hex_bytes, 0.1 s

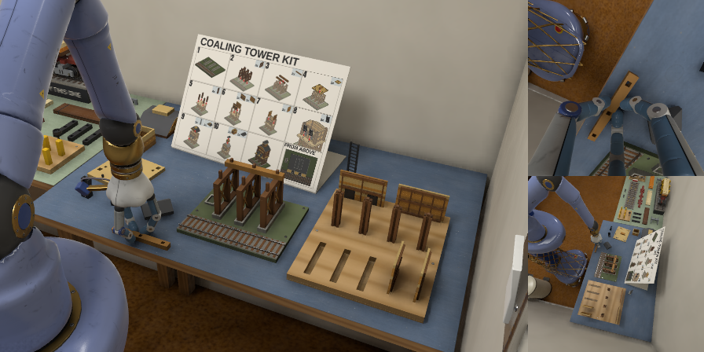R -258 733 875, -1 100 0, 40 0 91, 14, tips 0 -17 147, 11 9 146, -11 9 145. Base. Camera 733, 1 56 83, 100 -1 0

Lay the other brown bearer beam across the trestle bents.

8038027E1800800800FFF8008008008008008007ED7F1808800800800
